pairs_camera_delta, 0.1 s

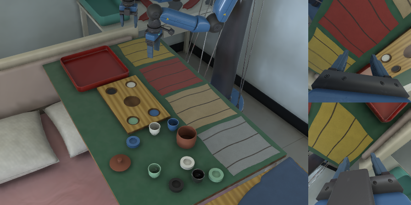R -143 -450 1916, -2 74 67, -99 -11 10, 66. L -3 -262 1716, -2 74 67, -43 60 -67, 66. Base. Camera 1097, 2 -74 -67

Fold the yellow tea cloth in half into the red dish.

R: position x=+9 y=-1 z=+10 rotation rx=+0.2 ry=-6.3 rz=-5.7 grip=-2 | L: position x=-1 y=-15 z=+25 rotation rx=-0.2 ry=+6.1 rz=+5.5 grip=-1 | base forward=+0 left=+0 turn_left=+0.0
